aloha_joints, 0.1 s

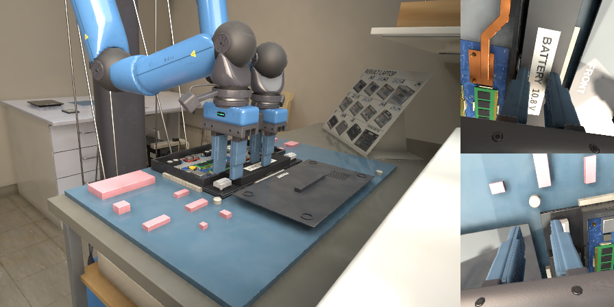R joints -8 15 93 0 -108 -83, 521 -154 74, 0 0 -100, -100 -1 0, 32. L joints -27 17 87 0 -103 -62, 486 5 52, 0 0 -100, 100 2 0, 22. Torso joints 751. Base. Camera 879 -573 277, -62 73 -30, 75 66 5
[-0.478, 0.292, 1.511, 0.002, -1.801, -1.077, 0.23, -0.138, 0.270, 1.615, 0.003, -1.884, -1.444, 0.34, 0.751, 0.000, 0.000, 0.000]

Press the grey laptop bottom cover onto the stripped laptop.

[-0.477, 0.287, 1.525, 0.002, -1.809, -1.078, 0.23, -0.139, 0.268, 1.616, 0.003, -1.885, -1.443, 0.34, 0.751, 0.000, 0.000, 0.000]
